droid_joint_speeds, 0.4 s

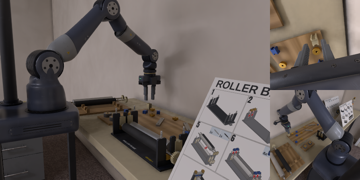R joints -11 56 67 0 58 -78, 602 103 73, 0 -1 -100, 100 -1 0, 31. Torso joints 496. Base. Camera -94 -979 337, 48 86 -17, 87 -49 0

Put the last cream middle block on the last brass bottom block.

[0.01, 0.00, 0.01, 0.00, -0.01, -0.01, 0.71, 0.000, 0.000, 0.000, 0.000]
